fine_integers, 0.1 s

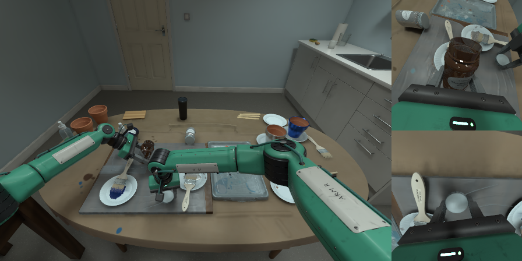R 534 136 795, 0 0 -100, -24 97 0, 52. L 700 254 852, 8 -72 -69, -99 -11 0, 57. Camera 143 6 1446, 79 3 -62, 4 -100 0
53387,13626,79510,3780,-31169,55,5198,70022,25422,85199,18552,-16574,7988,5694

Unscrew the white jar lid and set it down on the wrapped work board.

53386,13610,79006,3749,-31156,69,4220,69997,25432,85226,18532,-16579,7979,4698
